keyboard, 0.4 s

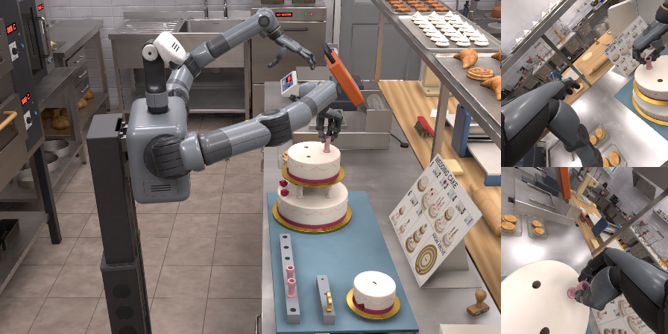R 258 816 1858, 1 100 -2, 75 1 66, 15, tips 17 29 123, 25 60 124, 6 61 125, -14 43 56. L 148 656 2156, 0 100 0, -99 0 15, 96, tips 17 37 106, 32 -130 106, 6 -131 107, -20 -130 104. Base. Camera 1138, -1 45 89, 100 2 0

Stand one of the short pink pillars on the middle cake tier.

R> r22 s1 z6 thumb -1 -7 1 index 0 6 1 middle 0 6 1
